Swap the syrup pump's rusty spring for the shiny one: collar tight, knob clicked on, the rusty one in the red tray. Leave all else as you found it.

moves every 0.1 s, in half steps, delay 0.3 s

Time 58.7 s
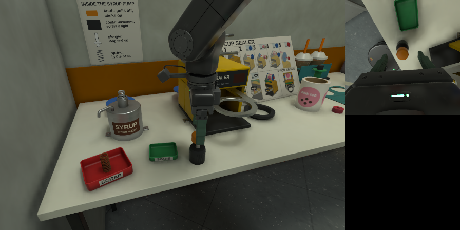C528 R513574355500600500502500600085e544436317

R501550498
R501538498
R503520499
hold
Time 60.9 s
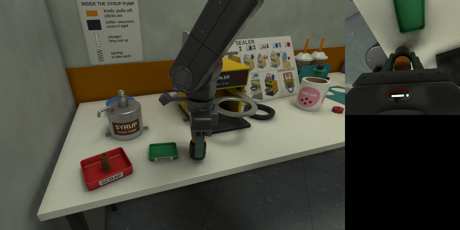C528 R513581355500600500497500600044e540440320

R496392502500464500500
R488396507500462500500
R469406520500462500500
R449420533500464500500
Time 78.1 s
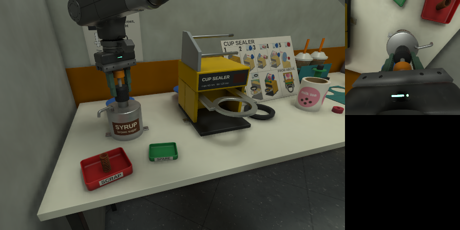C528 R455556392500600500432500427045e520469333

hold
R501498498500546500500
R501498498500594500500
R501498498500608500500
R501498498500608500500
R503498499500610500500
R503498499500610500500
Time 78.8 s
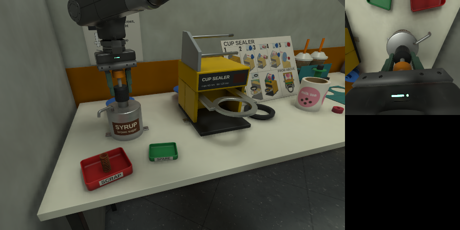C528 R454556392500600500403500474045e520469333

R503498499500608500500
R503498499500608500500
R503498499500610500500
R503498499500610500500
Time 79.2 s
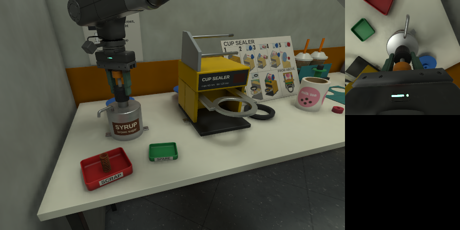C528 R454557392500600500411500545045e520469333

R504498498500610500500
R504498498500610500500
R504498498500608500500
R504498498500608500500
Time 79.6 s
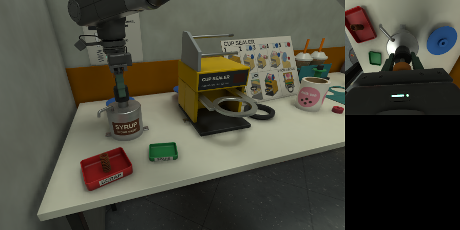C528 R454557392500600500484500599045e520469333

R504498498500610500500
R504498498500610500500
R502498497500610500500
R502498497500608500500
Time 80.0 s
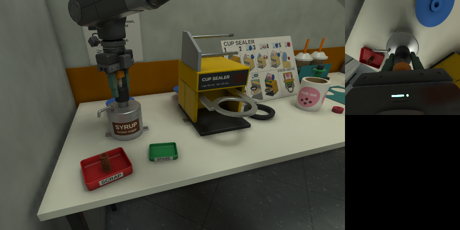C528 R454557392500600500562500578045e520469333

R502498497500608500500
R502498497500610500500
R502498497500610500500
R502498497500608500500
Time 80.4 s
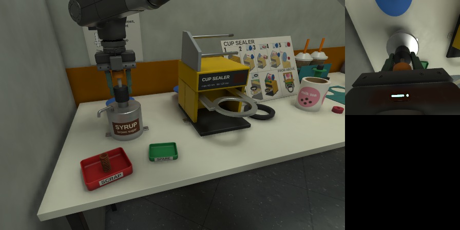C528 R454557392500600500600500507045e520469333

R502498497500608500500
R502498497500610500500
R502498497500610500500
R501498498500608500500
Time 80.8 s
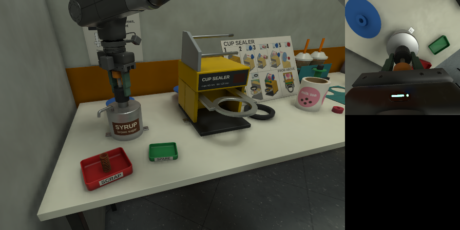C528 R455557392500600500579500439045e520469333

R501498498500608500500
R501498498500602500511
R501498498500566500500
R501498498500518500500
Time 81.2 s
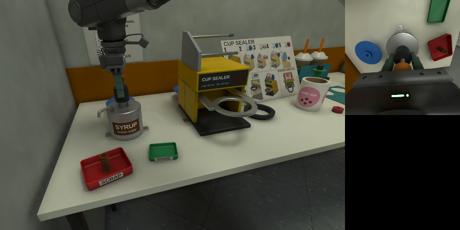C528 R455557392500600500497500400045e520469333

R501498498500464500500
R501500498500422500500
R503498499500404500500
R503498499500400500500
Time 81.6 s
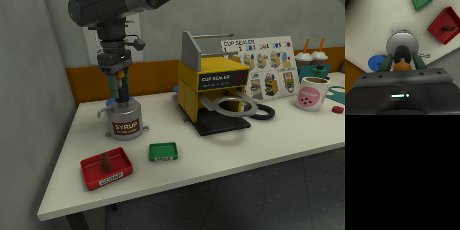C528 R454557392500600500481500402056e520469333

R503498499500400500500
R501498498500400500500
R501498498500400500500
R503498499500402500500
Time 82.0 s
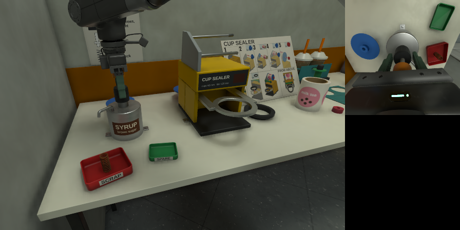C528 R454557392500600500553500415056e520469333

R503498499500402500500
R503498499498400499500
R501498498498400499500
R501498498500400500500
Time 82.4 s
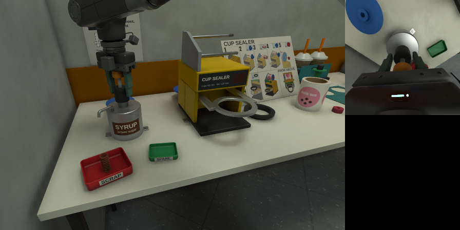C528 R454557392500600500597500475056e520469333

R503498499500400500500
R503498499500402500500
R503498499500402500500
R501498498500400500500
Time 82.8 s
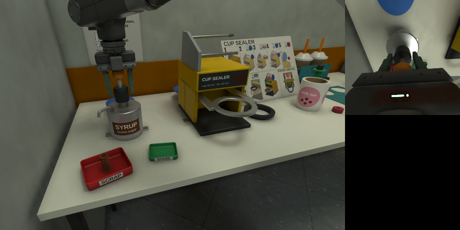C528 R454557392500600500591500540056e520470333

R501498498500400500500
R501498498500402500500
R503498499500402500500
R503498499500408500460
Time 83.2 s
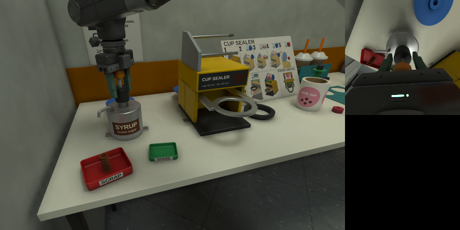C528 R454557392501600500539500592056e520470333

R503498499500440500460
R501498498500476500460
R501498498500494500460
R501498498500500500490
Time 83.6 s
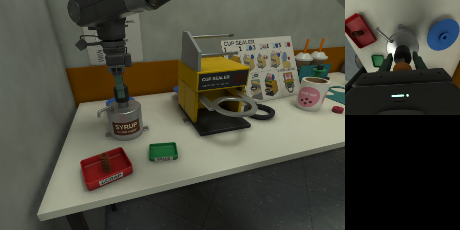C528 R455557392501600500471500596056e520470333

R501498498500502500490
R501498498500500500490
hold
hold
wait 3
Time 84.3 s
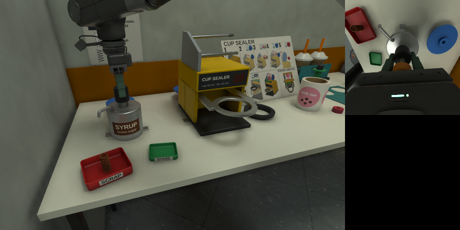C528 R455557392501600500465500594044e520470333

R501498498500546500500
R501498498502594501500
R501498498502608501500
R501498498500608500500
R501498498502610501500
R501498498502610501500
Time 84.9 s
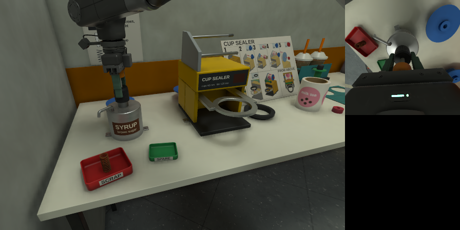C528 R455557392501600500520500598044e520470333

R501498498500610500500
R501498498500610500500
R501498498502608501500
R501498498500606500500
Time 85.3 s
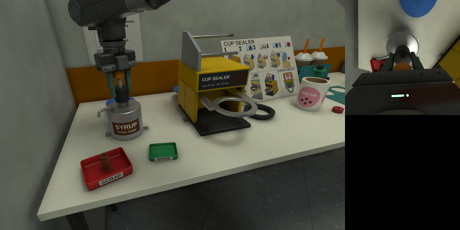C528 R454557392500600499586500551044e520470333

R501498498500594500500
R503498499500580500500
R503498499500574500500
R503498499500570500500
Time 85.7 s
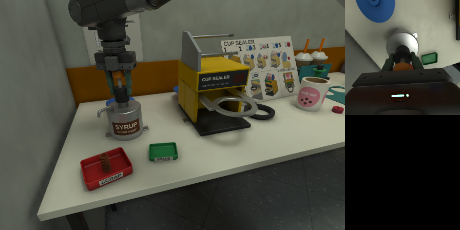C528 R454557392500600499598500483044e520470333

R501498498500544500500
hold
R501498498500512500500
hold
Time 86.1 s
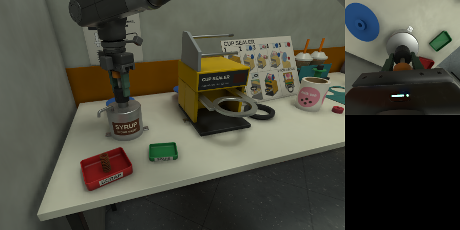C528 R454557392500600500578500438045e520469333

R503498499500512500536
hold
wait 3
R501498498
R501496498
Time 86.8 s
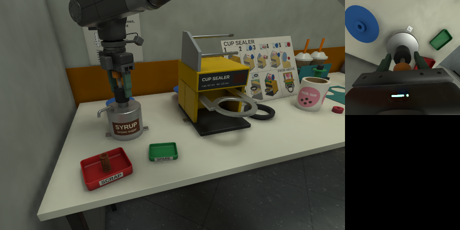C528 R454557392500600500576500435080e520469333

R501480498
R503458499
R504430498
R501410498
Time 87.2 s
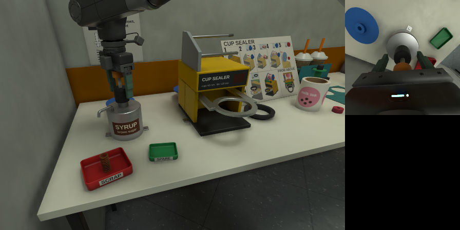C528 R454557392500600500575500434080e520469333

R501402498502498501500
R503406499504494505530
R508418496508486513500
R517434490512478518500
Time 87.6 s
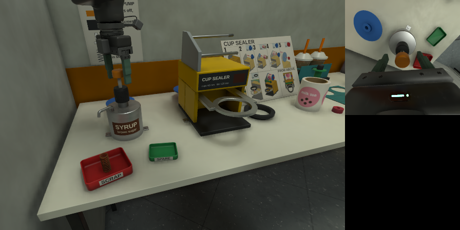C528 R454540392499600500575500434080e523463331

R536452479514476519500
R549468470515476517500
R548480472514480515500
R535488480510486510500
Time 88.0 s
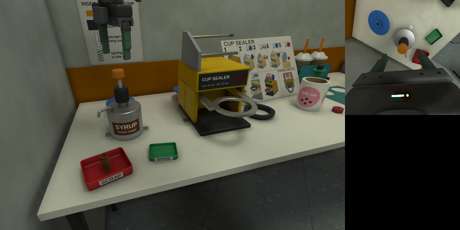C528 R457524391489599506582513444106e534447325

R518494488504494505500
hold
R503500499500500500500
hold
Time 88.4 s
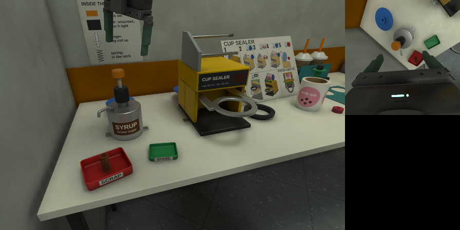C528 R466520385478597513587525457110e545436318

hold
hold
hold
R501498498
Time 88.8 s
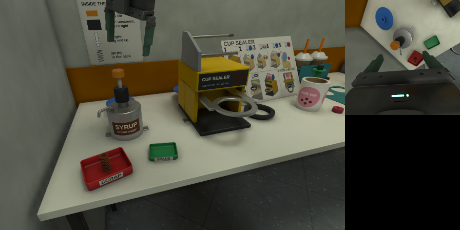C528 R466520385478597513587526457110e545436318

hold
hold
hold
hold
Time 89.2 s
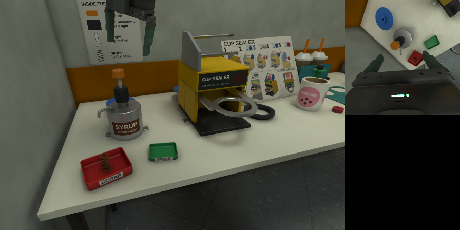C528 R466520385478597513587526457110e545436318

hold
hold
hold
hold
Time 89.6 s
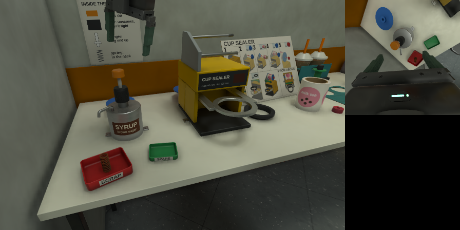C528 R466520385478597513587526457110e545436318

done
